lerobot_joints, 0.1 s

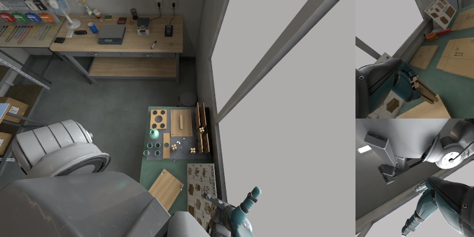R joints -37 16 -17 137 4 75 -5, 255 -161 776, 67 20 72, -68 -23 70, 96, tips 15 -12 123, 21 106 124, 4 106 125, -13 107 122. L joints -34 17 -77 93 -40 -34 12, -119 -122 220, 1 -2 -100, -19 98 -2, 25, tips 15 -27 124, 23 -67 125, 6 -68 125, -10 -43 56. Torso joints 744. Base. Head 45 69. Camera 200 40 1082, 26 26 -93, 71 -71 0
{"right_j1.pos": -36.7, "right_j2.pos": 15.6, "right_j3.pos": -16.8, "right_j4.pos": 137.0, "right_j5.pos": 3.6, "right_j6.pos": 75.3, "right_j7.pos": -5.2, "right_grip.pos": 100, "right_thumb_x.pos": 14.9, "right_thumb_y.pos": -12.1, "right_thumb_z.pos": 123.0, "right_index_x.pos": 21.1, "right_index_y.pos": 105.7, "right_index_z.pos": 124.2, "right_middle_x.pos": 3.9, "right_middle_y.pos": 106.4, "right_middle_z.pos": 125.3, "right_ring_x.pos": -12.5, "right_ring_y.pos": 106.8, "right_ring_z.pos": 121.6, "left_j1.pos": -34.1, "left_j2.pos": 16.6, "left_j3.pos": -76.5, "left_j4.pos": 93.1, "left_j5.pos": -39.6, "left_j6.pos": -33.7, "left_j7.pos": 12.1, "left_grip.pos": 26, "left_thumb_x.pos": 14.9, "left_thumb_y.pos": -26.9, "left_thumb_z.pos": 124.0, "left_index_x.pos": 23.2, "left_index_y.pos": -66.9, "left_index_z.pos": 125.2, "left_middle_x.pos": 6.2, "left_middle_y.pos": -67.7, "left_middle_z.pos": 124.8, "left_ring_x.pos": -10.2, "left_ring_y.pos": -43.3, "left_ring_z.pos": 55.8, "t1.pos": 744.3, "forward.pos": 0.0, "left.pos": 0.0, "turn_left.pos": 0.0, "pan.pos": 44.9, "tilt.pos": 68.8}

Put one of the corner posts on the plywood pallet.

{"right_j1.pos": -36.7, "right_j2.pos": 15.7, "right_j3.pos": -16.8, "right_j4.pos": 137.0, "right_j5.pos": 3.6, "right_j6.pos": 75.4, "right_j7.pos": -5.2, "right_grip.pos": 100, "right_thumb_x.pos": 14.9, "right_thumb_y.pos": -12.0, "right_thumb_z.pos": 123.1, "right_index_x.pos": 21.1, "right_index_y.pos": 105.6, "right_index_z.pos": 124.2, "right_middle_x.pos": 3.9, "right_middle_y.pos": 106.3, "right_middle_z.pos": 125.3, "right_ring_x.pos": -12.6, "right_ring_y.pos": 106.7, "right_ring_z.pos": 121.6, "left_j1.pos": -33.1, "left_j2.pos": 14.4, "left_j3.pos": -74.7, "left_j4.pos": 86.1, "left_j5.pos": -41.4, "left_j6.pos": -28.7, "left_j7.pos": 14.8, "left_grip.pos": 11, "left_thumb_x.pos": 17.1, "left_thumb_y.pos": -49.7, "left_thumb_z.pos": 116.1, "left_index_x.pos": 21.8, "left_index_y.pos": -55.1, "left_index_z.pos": 121.3, "left_middle_x.pos": 5.9, "left_middle_y.pos": -57.3, "left_middle_z.pos": 120.4, "left_ring_x.pos": -10.1, "left_ring_y.pos": -43.0, "left_ring_z.pos": 55.7, "t1.pos": 744.3, "forward.pos": -0.1, "left.pos": -0.2, "turn_left.pos": 0.0, "pan.pos": 44.8, "tilt.pos": 68.7}
